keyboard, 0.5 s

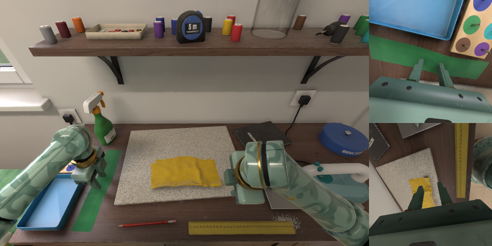R 138 438 231, -1 94 33, 2 33 -94, 35. L -298 542 299, -1 100 0, 1 0 100, 36. Base. Head 0 42. Camera 1366, 0 67 74, 100 0 0

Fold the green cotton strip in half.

L> f13
